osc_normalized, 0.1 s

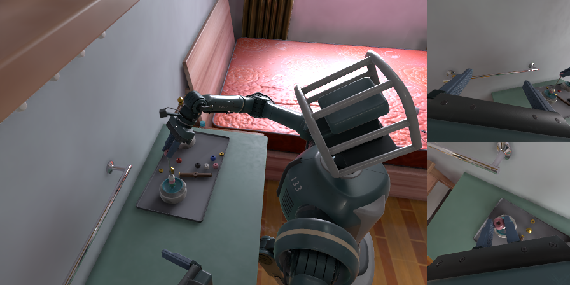R 570 -67 1023, 36 45 -82, 77 -64 -1, 24. L 367 394 1157, 98 -16 -14, -19 -97 -16, 110. Base. Camera 151 594 1769, 26 -69 -68, -94 -34 0

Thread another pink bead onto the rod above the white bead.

[0.000, 0.000, -0.045, 0.000, 0.000, 0.000, 1.00, 0.000, 0.000, 0.000, 0.000, 0.000, 0.000, -1.00, 0.000, 0.000, 0.000]
